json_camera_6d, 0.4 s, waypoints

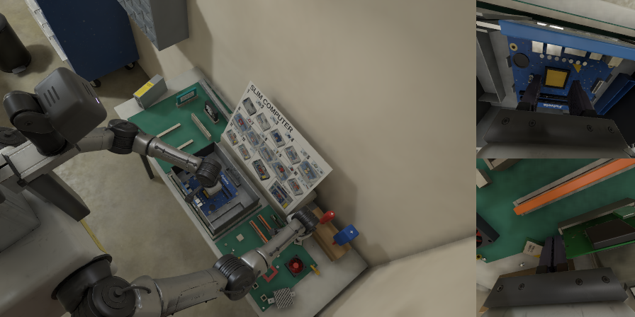R 216 284 1266, -8 44 90, -43 -83 37, 1. L -114 121 1279, -8 44 90, -60 -74 31, 47. Base. Camera 1254, 8 -44 -90
{"right": {"position": [0.216, 0.284, 1.266], "rotation": [-0.900, 0.356, -0.251, -0.429, -0.825, 0.367], "gripper": 0.001}, "left": {"position": [-0.114, 0.121, 1.279], "rotation": [-0.799, 0.511, -0.319, -0.597, -0.739, 0.311], "gripper": 0.047}, "base": [0.000, 0.000, 0.000]}

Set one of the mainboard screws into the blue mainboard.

{"right": {"position": [0.219, 0.259, 1.214], "rotation": [-0.900, 0.356, -0.252, -0.429, -0.829, 0.358], "gripper": 0.000}, "left": {"position": [-0.088, 0.145, 1.242], "rotation": [-0.662, 0.600, -0.450, -0.747, -0.474, 0.466], "gripper": 0.017}, "base": [0.000, 0.000, -0.001]}
